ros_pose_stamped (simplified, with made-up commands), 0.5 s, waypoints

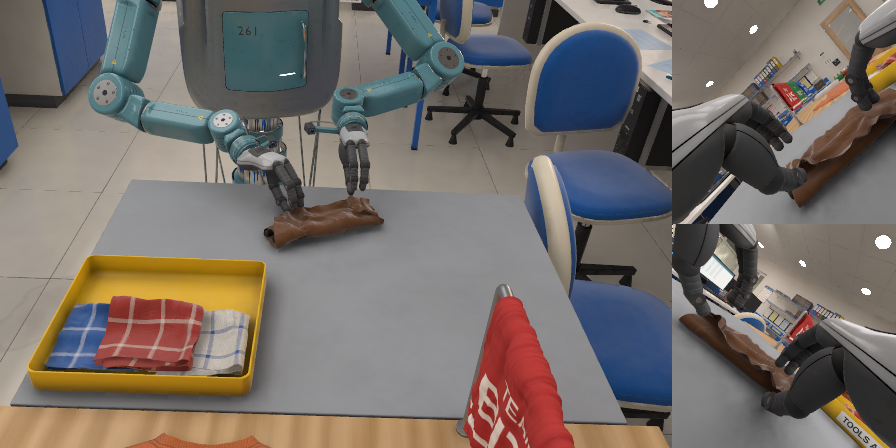R 572 -16 33, 58 31 -75, 71 26 66, 36, tips 15 21 124, 21 72 125, 4 73 125. L 567 110 60, 65 -10 -75, -75 1 -66, 36, tips 15 -21 124, 21 -73 126, 4 -73 125. Base. Camera 1578 -201 685, -80 22 -56, 23 97 5
right_pose: {position: {x: 0.5724, y: -0.0165, z: 0.0332}, orientation: {x: 0.521, y: 0.778, z: 0.311, w: 0.165}}
right_gripper: {position: 0.0364}
right_thumb: {thumb_x: 0.0150, thumb_y: 0.0211, thumb_z: 0.1242}
right_index: {index_x: 0.0213, index_y: 0.0721, index_z: 0.1252}
right_middle: {middle_x: 0.0038, middle_y: 0.0729, middle_z: 0.1254}
left_pose: {position: {x: 0.5674, y: 0.1099, z: 0.0605}, orientation: {x: -0.647, y: 0.676, z: -0.278, w: 0.217}}
left_gripper: {position: 0.0364}
left_thumb: {thumb_x: 0.0153, thumb_y: -0.0212, thumb_z: 0.1241}
left_index: {index_x: 0.0210, index_y: -0.0726, index_z: 0.1255}
left_middle: {middle_x: 0.0041, middle_y: -0.0726, middle_z: 0.1252}
base: {forward: 0.0000, left: 0.0000, turn_left: 0.000}

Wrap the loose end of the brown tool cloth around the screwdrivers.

right_pose: {position: {x: 0.6061, y: -0.0097, z: 0.0293}, orientation: {x: 0.521, y: 0.778, z: 0.311, w: 0.165}}
right_gripper: {position: 0.0361}
right_thumb: {thumb_x: 0.0150, thumb_y: 0.0215, thumb_z: 0.1242}
right_middle: {middle_x: 0.0038, middle_y: 0.0730, middle_z: 0.1254}
left_pose: {position: {x: 0.6053, y: 0.1157, z: 0.0528}, orientation: {x: -0.647, y: 0.676, z: -0.279, w: 0.217}}
left_gripper: {position: 0.0367}
left_thumb: {thumb_x: 0.0151, thumb_y: -0.0202, thumb_z: 0.1241}
left_index: {index_x: 0.0210, index_y: -0.0730, index_z: 0.1250}
left_middle: {middle_x: 0.0042, middle_y: -0.0727, middle_z: 0.1251}
base: {forward: 0.0001, left: 0.0001, turn_left: 0.000}
